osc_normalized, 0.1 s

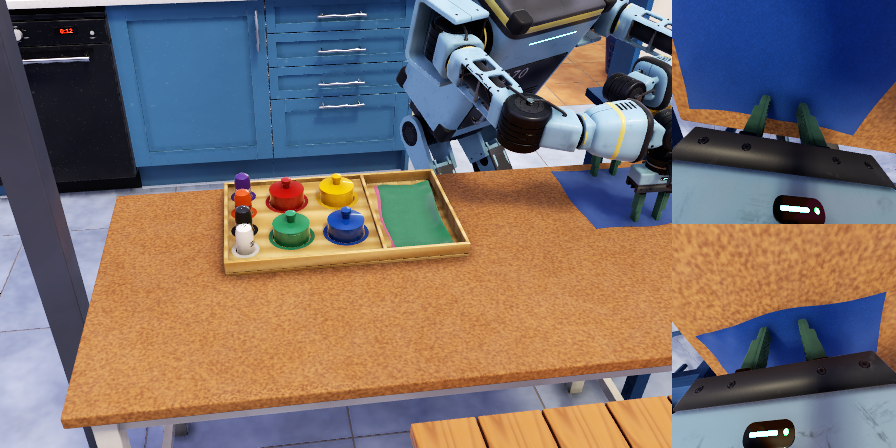R 562 -70 13, 1 0 -100, -44 -90 0, 40. L 382 17 13, 1 0 -100, -46 -89 0, 38. Base. Camera 1203 -1335 838, -68 46 -57, 56 83 0

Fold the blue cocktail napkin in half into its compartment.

[0.000, 0.000, 0.000, 0.000, 0.000, 0.000, 0.36, 0.000, 0.000, 0.000, 0.000, 0.000, 0.000, 0.36, 0.000, 0.000, 0.000]
